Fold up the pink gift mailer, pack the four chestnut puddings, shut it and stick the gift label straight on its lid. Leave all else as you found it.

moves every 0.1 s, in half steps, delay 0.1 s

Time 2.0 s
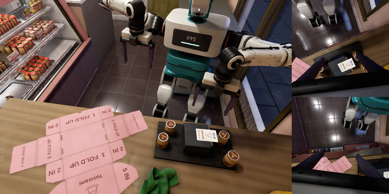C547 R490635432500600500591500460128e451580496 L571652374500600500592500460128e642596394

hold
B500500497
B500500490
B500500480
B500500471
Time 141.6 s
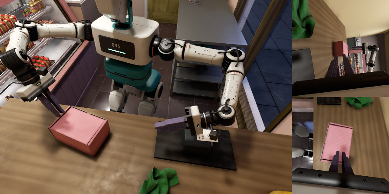C547 R408653366534593482462496407012e359600448 L513651349405532499468405504019e599617417

L606498516500484508500
L607506512500484506500
L607508510500484508500
L607508510500484508500
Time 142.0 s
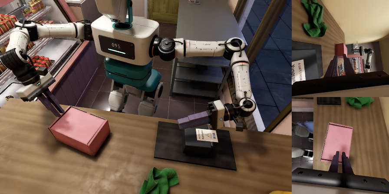C547 R408653366534593482462496407012e359600448 L536651352404526487473404500023e603612432

L607508510500484508500
L607508512500484508500
L607508510500482508500e504512516
L607508510500482508500e503512505
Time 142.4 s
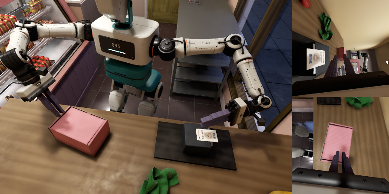C547 R408653366534593482462496407012e359600448 L560653355406520474480402498023e604610438

L607506510500484508500e501514498
L604510509500484508500
L594524504500484508500
L576540497500484508500
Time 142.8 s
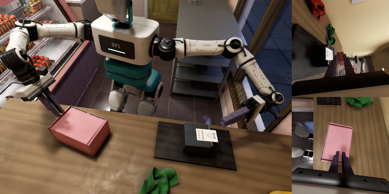C547 R408653366534593482462496407012e359599448 L584655357409513461487401496023e604614438

L523562484501490504500
L476578474
L470554481
L488520492
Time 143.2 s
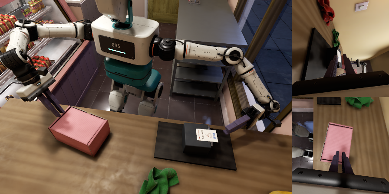C547 R408653366534593482462496407012e359600448 L587668354411510456491401496023e603620429

hold
hold
L476504491500500500496
L452506484
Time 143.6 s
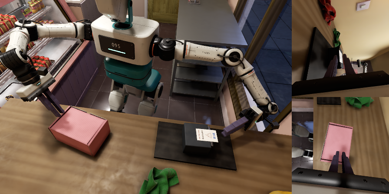C547 R408653366534593482462496407012e359599448 L586669353411511456490401495023e603621428

L452504484
L466502488
L481502493
L490502497
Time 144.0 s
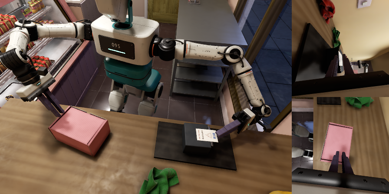C547 R408653366534593482462496407012e359600448 L577670350411510456490401496019e603619430

hold
hold
L500498500500500500480
hold
L500500500
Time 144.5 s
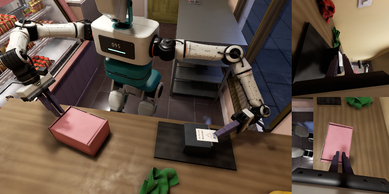C547 R408653366534593482462496407012e359600448 L576670350411511456490401496019e603619430

hold
hold
hold
hold
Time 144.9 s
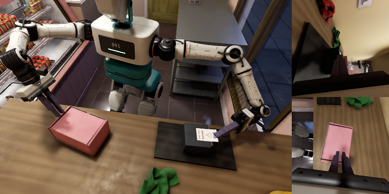C547 R408653366534593482462496407012e359600448 L576670350411511456490401496000e603619430

L502494501
L504486499
L504484499
L504478499
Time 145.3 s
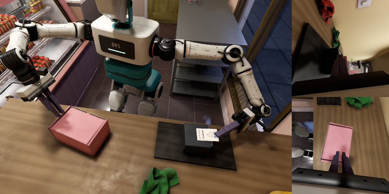C547 R408653366534593482462496407012e359600448 L577669350411511456490401496000e603619431

L504446499
L500412500
L475406499500502500500
L445420497500504500500
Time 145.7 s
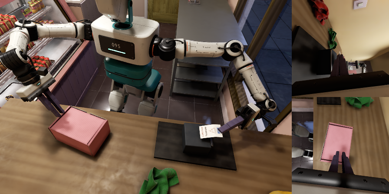C547 R408653366534593482462496407012e359600448 L577657350411511456490401496000e604615437

L417452493498506499500
L400480494497508497500e500494515
L391496494497510497500e500504506
L391500494497510497500e500502494
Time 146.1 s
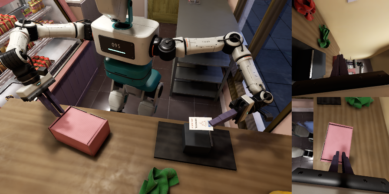C547 R408653366534593482462496407012e359600448 L560646348409512460488401497000e604610443

L391502494497510497500
L391502494497508497500
L391502494497508497500
L391502494497508495500
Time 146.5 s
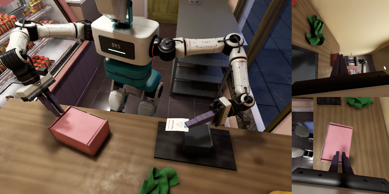C547 R408653366534593482462496407012e359600448 L536646347407514466485401500000e604611440

L392500492499508496500
L392500492499508498500
L391502494497508497500
L391502494497510497500
